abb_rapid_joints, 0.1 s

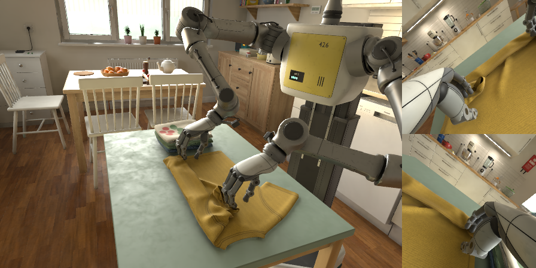R joints 94 35 -115 111 -144 76 -47, 586 -118 32, 19 -4 -98, 95 -25 20, 32, tips 15 27 134, 24 75 135, 6 75 135, -11 75 131. L joints 30 44 -52 118 15 -68 55, 611 157 33, 13 -3 -99, -96 26 -13, 35, tips 14 -25 134, 25 -76 135, 7 -77 135, -11 -77 131. Torso joints 695. Camera 1066 560 489, -56 -72 -41, -80 59 5
T_ROB_R: MoveAbsJ [94.1,35.1,-114.8,111.4,-143.8,75.6,-47.4], vmax, fine, tool0;
T_ROB_R: g_MoveTo 31.5;
T_ROB_R: Set_thumb [14.7,26.9,134.0];
T_ROB_R: Set_index [24.4,74.6,135.4];
T_ROB_R: Set_middle [6.3,74.7,135.2];
T_ROB_R: Set_ring [-11.2,75.1,131.5];
T_ROB_L: MoveAbsJ [30.1,44.2,-51.8,118.5,15.0,-68.3,55.3], vmax, fine, tool0;
T_ROB_L: g_MoveTo 34.7;
T_ROB_L: Set_thumb [14.4,-25.4,134.2];
T_ROB_L: Set_index [24.8,-76.1,135.2];
T_ROB_L: Set_middle [6.6,-76.6,135.3];
T_ROB_L: Set_ring [-11.5,-76.8,131.4];
Set_torso [695.2];

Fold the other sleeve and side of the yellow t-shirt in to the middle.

T_ROB_R: MoveAbsJ [94.3,35.4,-114.5,111.9,-142.1,74.9,-48.0], vmax, fine, tool0;
T_ROB_R: g_MoveTo 36.8;
T_ROB_R: Set_thumb [14.2,24.1,133.9];
T_ROB_R: Set_index [24.5,77.3,135.4];
T_ROB_R: Set_middle [6.3,77.4,135.2];
T_ROB_R: Set_ring [-11.2,77.9,131.5];
T_ROB_L: MoveAbsJ [30.9,45.3,-52.1,120.2,19.1,-71.2,55.4], vmax, fine, tool0;
T_ROB_L: g_MoveTo 41.2;
T_ROB_L: Set_thumb [13.9,-22.0,134.2];
T_ROB_L: Set_index [24.8,-78.1,135.2];
T_ROB_L: Set_middle [6.6,-78.8,135.3];
T_ROB_L: Set_ring [-11.5,-78.9,131.3];
Set_torso [694.4];
